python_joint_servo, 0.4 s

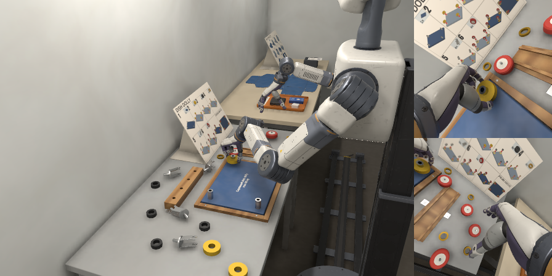R joints -5 55 11 115 54 -86 13, 428 -425 186, -24 0 -97, 97 2 -24, 96, tips 15 -12 123, 21 106 124, 4 106 125, -13 107 122, -28 104 102. L joints 35 -2 -62 75 6 -65 42, 538 -128 47, 1 -1 -100, -93 38 -1, 35, tips 15 -12 125, 15 -79 125, 6 -46 63, -10 -43 56, -22 -42 51. Torso joints 802. Base. Camera 78 1219 847, 36 -82 -44, -92 -38 -4
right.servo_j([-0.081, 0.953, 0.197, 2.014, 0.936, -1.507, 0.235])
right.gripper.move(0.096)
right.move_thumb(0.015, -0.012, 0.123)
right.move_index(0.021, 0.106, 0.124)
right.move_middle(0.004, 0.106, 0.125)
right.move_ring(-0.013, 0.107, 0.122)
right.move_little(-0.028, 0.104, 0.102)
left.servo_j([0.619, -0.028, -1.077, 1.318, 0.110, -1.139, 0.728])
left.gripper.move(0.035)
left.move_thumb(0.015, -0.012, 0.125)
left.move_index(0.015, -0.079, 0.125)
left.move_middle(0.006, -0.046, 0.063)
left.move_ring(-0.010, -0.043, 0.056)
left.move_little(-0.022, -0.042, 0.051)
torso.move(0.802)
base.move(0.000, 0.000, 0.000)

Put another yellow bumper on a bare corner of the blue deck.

left.servo_j([0.612, -0.031, -1.080, 1.295, 0.101, -1.114, 0.731])
left.gripper.move(0.020)
left.move_thumb(0.016, -0.026, 0.123)
left.move_index(0.016, -0.065, 0.124)
left.move_little(-0.021, -0.042, 0.051)
